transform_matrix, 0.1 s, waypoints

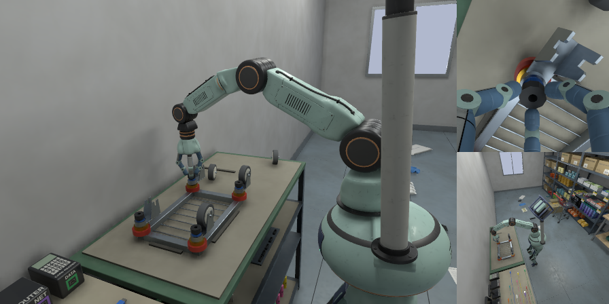R 618 -138 108, -1 0 -100, -100 -4 1, 31, tips 0 -23 147, 19 12 146, -21 11 147. Base. Camera 15 852 607, 38 -86 -34, -92 -39 -4
matrix: 0.040 -0.999 -0.007 0.618 -0.999 -0.040 0.001 -0.138 -0.001 0.007 -1.000 0.108; gripper: 0.031; thumb: 0.000 -0.023 0.147; index: 0.019 0.012 0.146; middle: -0.021 0.011 0.147
base: 0.000 0.000 0.000

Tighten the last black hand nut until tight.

matrix: 0.578 -0.816 -0.006 0.618 -0.816 -0.578 -0.003 -0.138 -0.001 0.007 -1.000 0.112; gripper: 0.035; thumb: 0.000 -0.025 0.146; index: 0.021 0.013 0.146; middle: -0.022 0.012 0.147
